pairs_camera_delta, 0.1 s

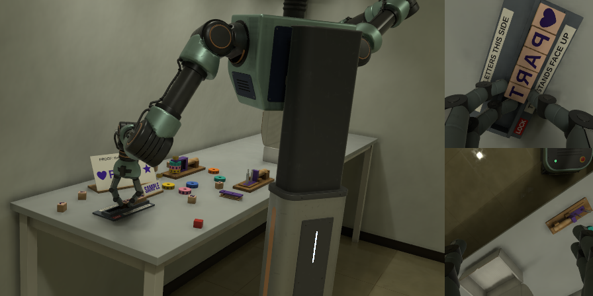R 420 -222 1969, -8 97 22, -90 3 -44, 126, tips 0 -75 146, 12 74 147, -12 74 147. L -319 176 1586, -12 96 26, 97 17 -19, 17, tips 0 19 145, 12 -22 147, -12 -8 144. Base. Camera 1346, 8 -97 -22

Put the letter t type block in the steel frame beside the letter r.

R: position x=+0 y=+0 z=+0 index index_x=+0 index_y=+0 index_z=+0 middle middle_x=+0 middle_y=+0 middle_z=+0 | L: position x=+0 y=-4 z=-1 grip=+6 thumb thumb_x=+0 thumb_y=+3 thumb_z=+0 index index_x=+0 index_y=-3 index_z=+0 middle middle_x=+0 middle_y=-5 middle_z=+0 | base forward=+0 left=+0 turn_left=+0.0
